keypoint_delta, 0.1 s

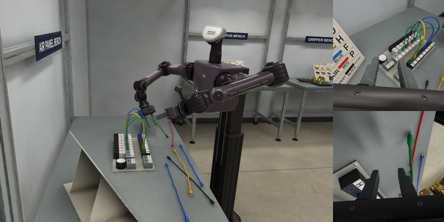R -65 649 1764, 42 79 -45, 89 -46 3, 33. L -1 396 1194, -69 47 54, 61 0 79, 33. Base. Camera 742, 2 30 95, 100 -5 0

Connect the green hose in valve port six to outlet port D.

R538497515511503512508498508 L500500500 B500500500
